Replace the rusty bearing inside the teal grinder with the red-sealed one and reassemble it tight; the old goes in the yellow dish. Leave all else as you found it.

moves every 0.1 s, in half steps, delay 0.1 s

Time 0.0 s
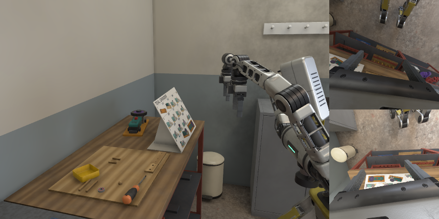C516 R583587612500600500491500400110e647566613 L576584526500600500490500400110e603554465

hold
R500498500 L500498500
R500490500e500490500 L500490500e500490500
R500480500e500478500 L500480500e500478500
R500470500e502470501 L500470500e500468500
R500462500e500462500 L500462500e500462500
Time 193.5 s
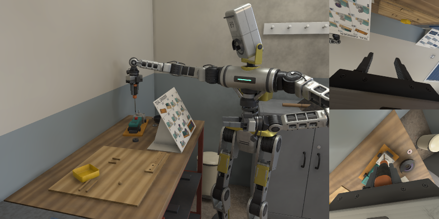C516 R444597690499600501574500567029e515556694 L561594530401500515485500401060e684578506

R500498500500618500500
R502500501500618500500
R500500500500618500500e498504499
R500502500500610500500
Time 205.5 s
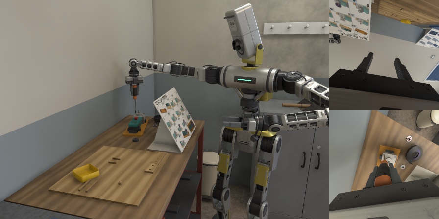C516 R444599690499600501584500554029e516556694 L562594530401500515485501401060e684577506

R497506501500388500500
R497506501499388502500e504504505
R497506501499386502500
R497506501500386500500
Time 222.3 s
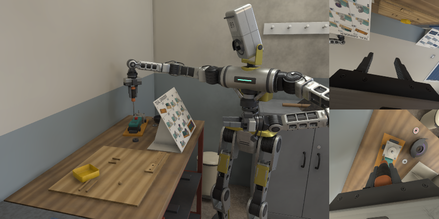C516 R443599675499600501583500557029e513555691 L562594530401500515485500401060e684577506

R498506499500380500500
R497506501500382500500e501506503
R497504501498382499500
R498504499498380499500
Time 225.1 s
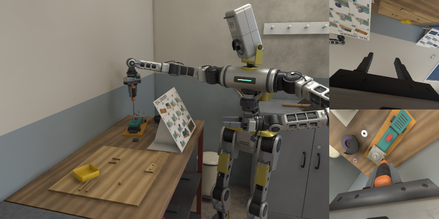C516 R443598675501600499418500443029e512555690 L561594530401500515485500401060e684577506

R500500500500618500500
R501500498500618500500
R500498500500618500500
R500500500500616500500
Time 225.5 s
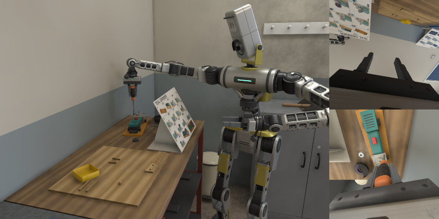C516 R443597675500600499404500527029e512555691 L561594530401500515485500401060e684577506

R500500500500616500500
R500500500500618500500
R500498500500618500500e498506499 Le499500502
R500500500500618500500
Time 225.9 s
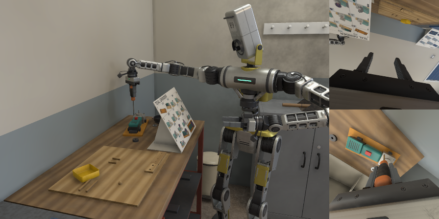C516 R443598675499600499449500586029e513555691 L561594530401500515485500401060e684577506

R498500499500618500500
R502500501501618498500
R500498500500616500500
R500500500500612500500
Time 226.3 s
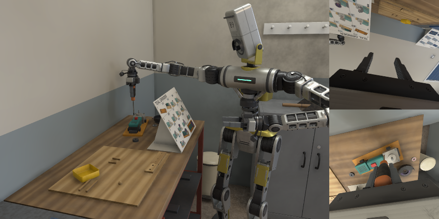C516 R443598675499600500534500594029e513556691 L561594530401500515485500401060e684577506

R500500500500586500500
R500500500500556500500
R500500500500540500500
R500500500500538500500
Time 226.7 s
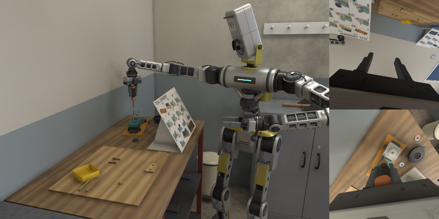C516 R443598675499600500582500558029e513555691 L561594530401500515485500401060e684577506

R500498500500538500500
R500498500500544500500
R500500500500572500500
R500500500500600500500
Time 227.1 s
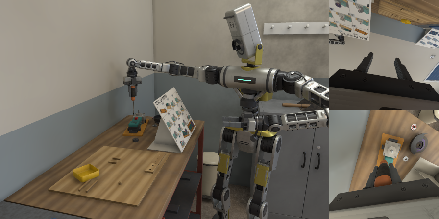C516 R443598675499600501595500531029e512555691 L561594530401500515485500401060e684577506

R500500500500614500500
R503502499500608500500e496506499
R501508498498568499500
R500516500
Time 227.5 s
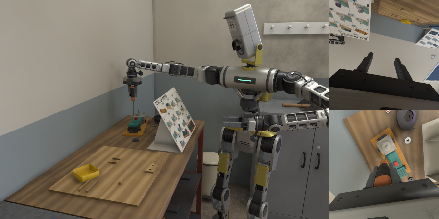C516 R443598675500600501590500456029e512556691 L561594530401500515485500401060e684578506

R499512502500488500500
R500508500500468500500
R500506500500462500500
R500506500500460500500
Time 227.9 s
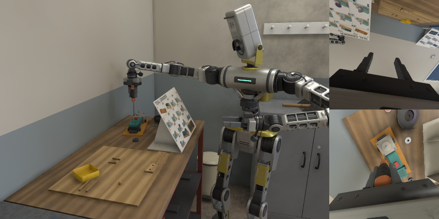C516 R443599675500600501595500468029e513556691 L562594530401500515485500401060e684578506

R498506499500460500500
R498506499501454498500
R497506501500426500500
R499506502500398500500
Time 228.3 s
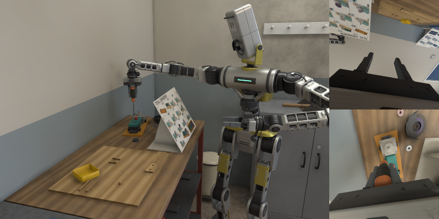C516 R443599675500600501600500507029e513556691 L562594530401500515485501401060e684578506

R500506500500384500500
R498506499500380500500
R498506499500380500500
R498506499500386500500e500506500 Le499500502
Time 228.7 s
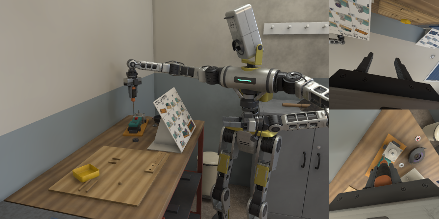C516 R443599675499600500568500573029e513555691 L562594530401500515485500401060e684578506

R498506499500412500500
R498506499500442500500
R498506499498456499500
R497506501498458499500
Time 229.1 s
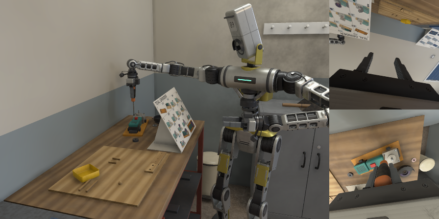C516 R443599675499600500518500598029e513556691 L562594530401500515485500401060e684578506

R498506499500458500500
R498506499499454502500
R498506499497428501500
R498506499498398499500
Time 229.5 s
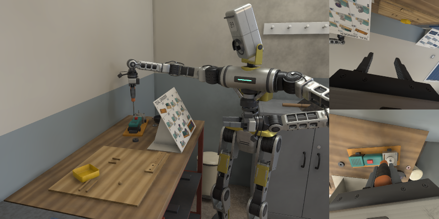C516 R443599675499600500484500599029e513556691 L562594530401500515485500401060e684578506

R498506499500384500500
R498506499500380500500
R498506499498380499500
R498506499498380499500
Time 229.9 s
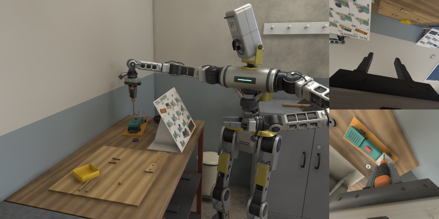C516 R443599675500600500411500545029e512555691 L562594530401500515485500401060e684578506

R498506499498380499500
R500504500498380499500e499504502
R501504498498380499500
R501504498498380499500
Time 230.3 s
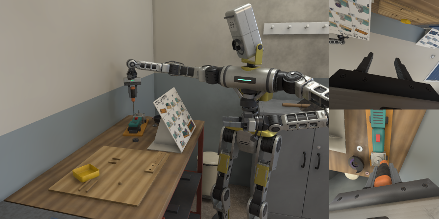C516 R443599676500600500408500460029e512556691 L561594530401500515485500401060e684578506

R501504498498380499500
R500504500498388499500
R500504500498428499500
hold
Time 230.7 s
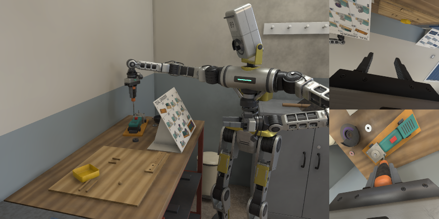C516 R443599676500600500458500409029e512555691 L561594530401500515485500401060e684578506

hold
hold
R499496497
R499488497500506500500
R501488498500546500500
